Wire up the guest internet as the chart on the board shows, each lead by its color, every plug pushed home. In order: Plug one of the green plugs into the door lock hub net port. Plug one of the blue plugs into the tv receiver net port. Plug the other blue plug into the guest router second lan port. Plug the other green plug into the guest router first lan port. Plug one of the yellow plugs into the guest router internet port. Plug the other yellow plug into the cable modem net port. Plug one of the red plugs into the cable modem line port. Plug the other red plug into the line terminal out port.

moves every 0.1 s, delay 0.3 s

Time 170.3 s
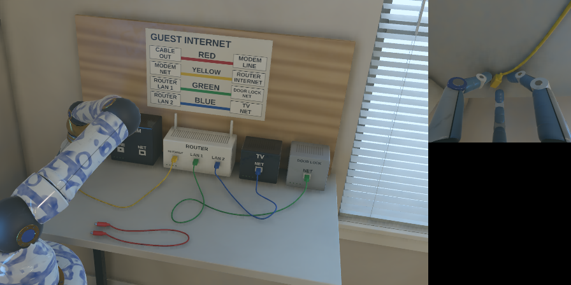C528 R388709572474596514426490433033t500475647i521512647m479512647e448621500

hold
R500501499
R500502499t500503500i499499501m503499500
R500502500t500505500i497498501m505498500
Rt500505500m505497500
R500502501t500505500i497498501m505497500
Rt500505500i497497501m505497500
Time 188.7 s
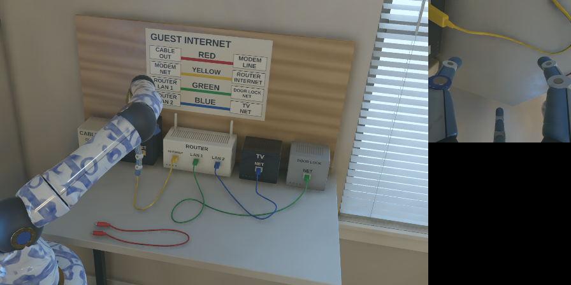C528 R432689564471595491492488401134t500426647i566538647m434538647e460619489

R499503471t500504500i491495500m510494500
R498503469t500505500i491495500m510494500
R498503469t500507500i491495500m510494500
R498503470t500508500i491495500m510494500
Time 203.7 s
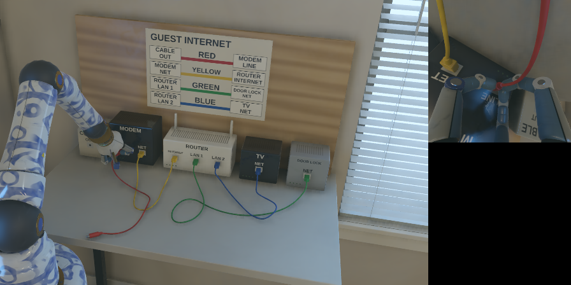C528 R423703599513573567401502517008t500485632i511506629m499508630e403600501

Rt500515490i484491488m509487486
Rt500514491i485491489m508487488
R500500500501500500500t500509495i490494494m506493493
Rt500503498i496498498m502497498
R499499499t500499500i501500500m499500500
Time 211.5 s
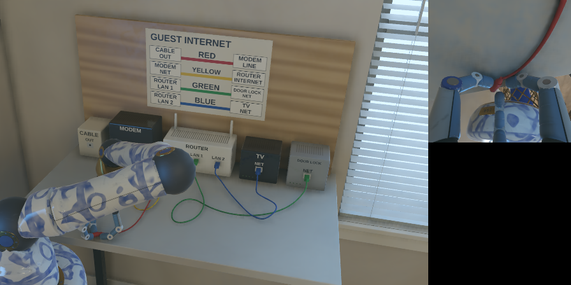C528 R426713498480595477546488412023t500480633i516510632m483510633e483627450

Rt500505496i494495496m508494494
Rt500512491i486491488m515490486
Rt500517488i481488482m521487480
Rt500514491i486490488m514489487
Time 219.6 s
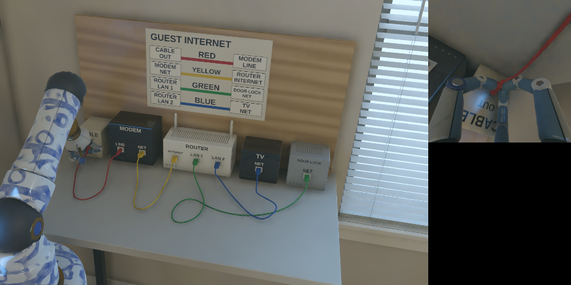C528 R395705603512579560401502516007t500487632i510507632m498509631e414608505

R500493505505500499500
hold
hold
hold
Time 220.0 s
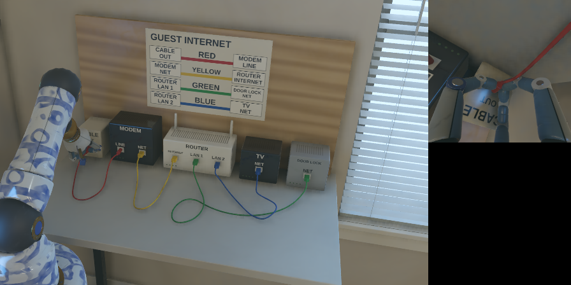C528 R395704604512574566401502516007t500486633i510506631m500509630e412606504

R499497505
hold
R500497507
R501497508
R501496509
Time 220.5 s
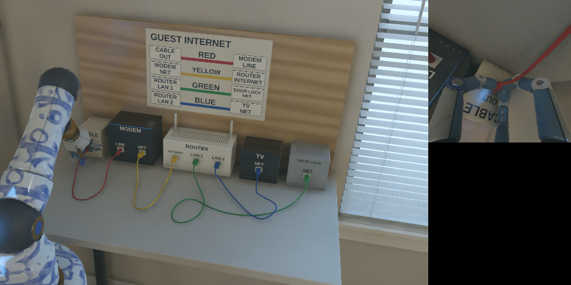C528 R395703604513574566401502517007t500486633i510506631m500509630e412605504

R501497510
R501497510
R501497511
R501497511
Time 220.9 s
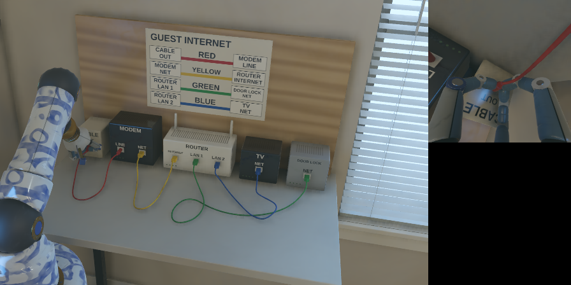C528 R395703604513574566401502517007t500486633i511506631m500509630e412606505

R501498509
R501498509
hold
hold
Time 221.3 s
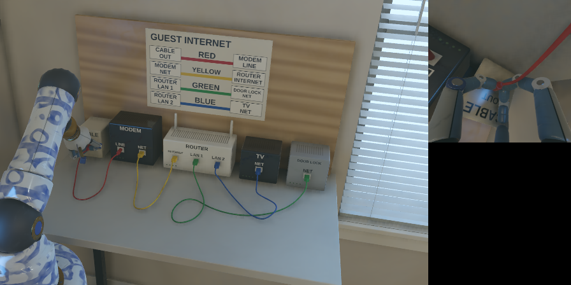C528 R395703605513574566401502517007t500486633i511506630m500509630e412606505

R502500509
R503502508
R503502508501499499500
hold
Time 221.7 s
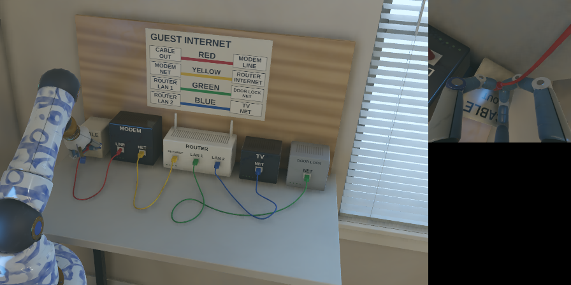C528 R395703605513574566401502517008t500486633i511506630m500509630e412606505

R502501505
R501501502
R500501500
R500501498
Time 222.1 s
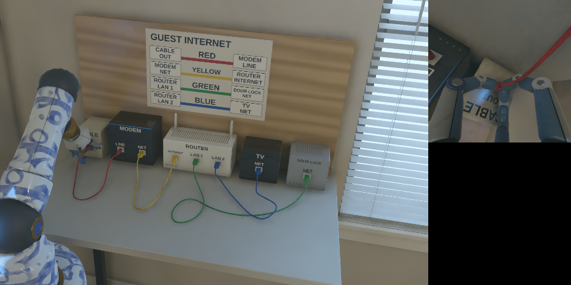C528 R395703605513573567401502517007t500486633i511506630m500509630e412606505

hold
Rt500517488i482489485m510486485
hold
Rt500518487i481488483m511485483
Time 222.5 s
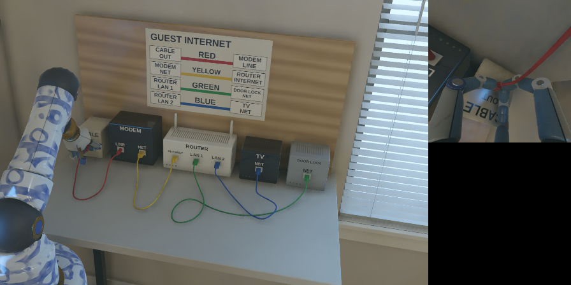C528 R395703605513573567401503516007t500486633i510506631m499509630e411605505

Rt500514491i485490488m509488488
R500499498t500505497i494496496m503496496
Rt500499500i500500501m499500500
R500498498t500499500i501500500m499501500
R500498498t500498500i502500500m499501500
R500496496t500498499i502500499m499501499
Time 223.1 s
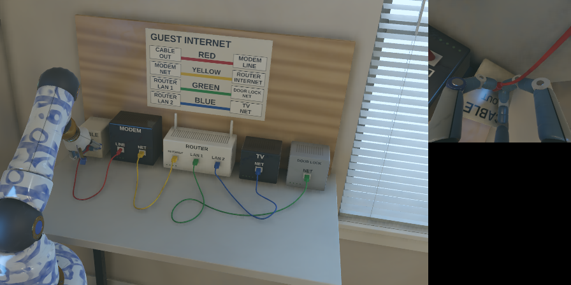C528 R395703604513573567401503516008t500486633i510507631m498510631e411605504

R499494492t500494499i505502499m494502500
R498492489t500494499i509504500m488502501
R498491489t500496500i509503501m487501502
R498491490t500499500i507502501m491500502
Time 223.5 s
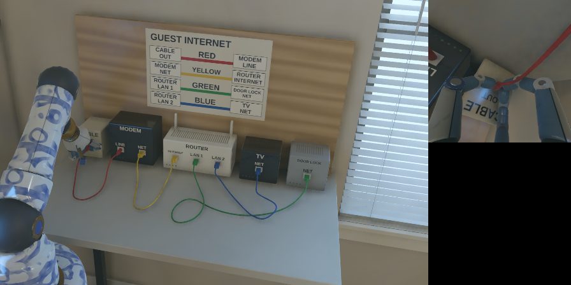C528 R395702603513573567401503516012t500483633i512508632m496511631e411603503

R498493492m495499501
R499497495i499500500
Ri498499500
Rm499500500
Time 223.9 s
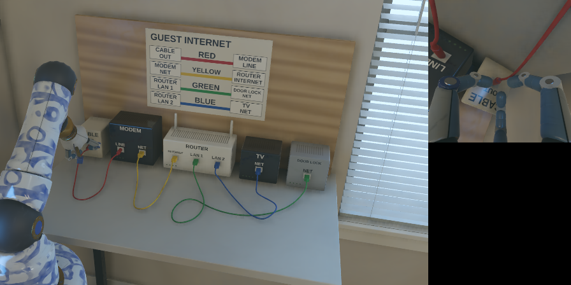C528 R394698599513573567401503516028t500478632i521512632m484512632e411599500

hold
R499498499t500497500i502501500m496502500
R499493495499500501500t500494500i505503500m494503500
R498486490498500501500
R497476482495500502500
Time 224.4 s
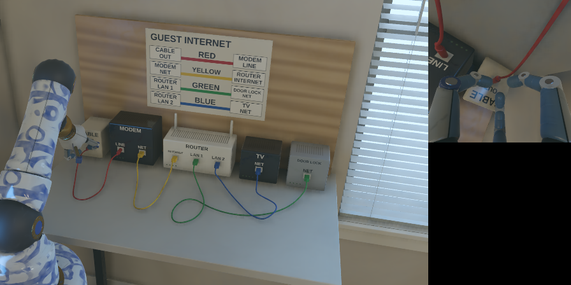C528 R394698598513573567401503516028t500478632i519511632m482511633e411599499

R495466474492500503500
R494458464489501505500e519473468
R493455457485501507500
R492456454482501509500
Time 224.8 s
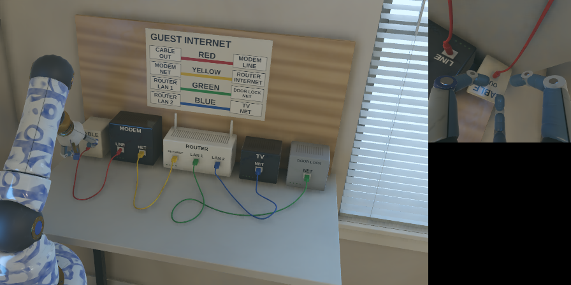C528 R393690592511576563401501516039t500472632i524514632m476514633e412591492

R491461456481500509500
R492468463483499508500
R494475471486499506500
R496484481490500504500
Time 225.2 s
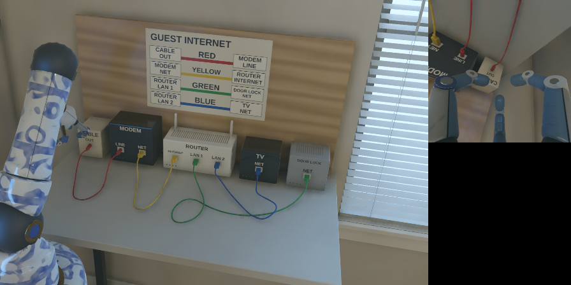C528 R390672573504589546402495518040t500472632i524514632m476514633e421581477

R498491489494500503500
R499496495
hold
R500500500499500500500
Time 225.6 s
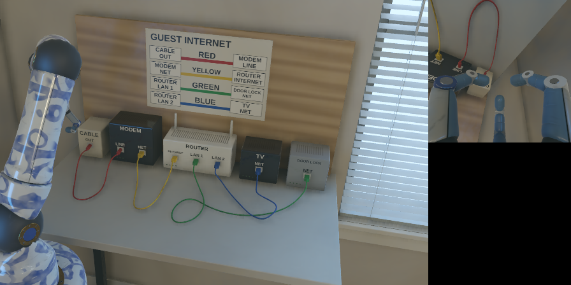C528 R387663562497595531402490519040t500472632i524514632m476514633e423579473

hold
hold
hold
hold
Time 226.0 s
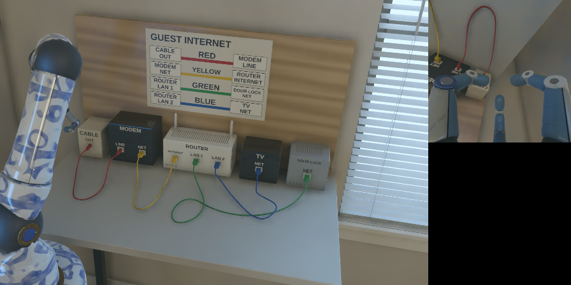C528 R387663561496596529402490519040t500472632i524514632m476514633e424579473

hold
hold
hold
hold
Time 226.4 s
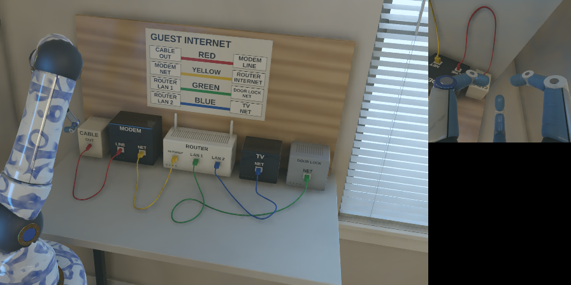C528 R387663561496596529402490519040t500472632i524514632m476514633e424579473

hold
hold
hold
hold
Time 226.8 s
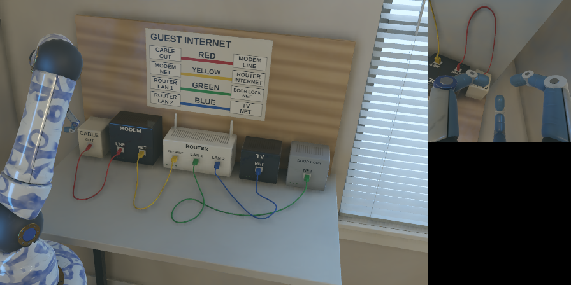C528 R387663561496596529402490519040t500472632i524514632m476514633e424579473

done
